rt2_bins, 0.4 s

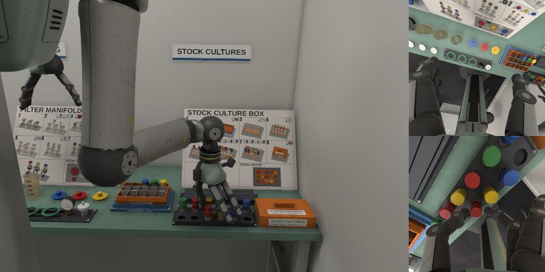R 265 -435 57, 0 0 -100, -84 -54 -1, 26, tips 0 -23 145, 23 100 132, 0 21 146, -23 103 129. L 485 13 334, 0 0 -100, 0 -100 0, 126, tips 0 76 145, 23 -74 147, 0 -74 147, -23 -74 147. Base. Camera -487 -270 529, 93 -18 -32, -19 -98 1

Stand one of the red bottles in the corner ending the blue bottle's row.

0 128 128 129 128 128 125 246 128 135 128 128 128 128 128 122 129 128 128 128 128 128 128 128 128 128 0 128 128 128 128 128 128 128 128 128 128 128 128 128 128 128
